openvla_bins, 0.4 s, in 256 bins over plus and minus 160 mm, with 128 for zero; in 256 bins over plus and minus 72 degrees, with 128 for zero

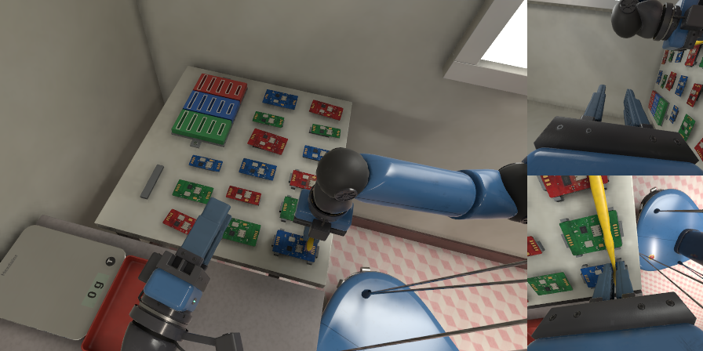R 100 119 662, -7 54 84, 96 25 -9, 10. L -61 53 435, 42 -82 39, -6 40 91, 34. Base. Camera 653, 6 -54 -84

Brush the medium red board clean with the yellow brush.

102 84 92 103 137 172 1 128 128 128 128 128 128 94 128 128 128
